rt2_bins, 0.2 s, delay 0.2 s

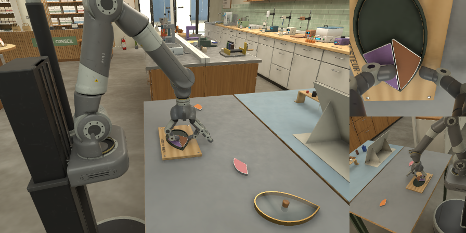R 421 73 29, -1 -6 -100, 98 -21 0, 36, tips 0 -31 158, 30 116 164, 0 28 161, -30 118 163. Base. Camera 166 -755 570, 23 87 -44, 96 -27 -3

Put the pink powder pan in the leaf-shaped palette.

0 128 127 130 128 128 128 181 128 122 128 128 129 126 128 133 128 128 129 128 128 128 128
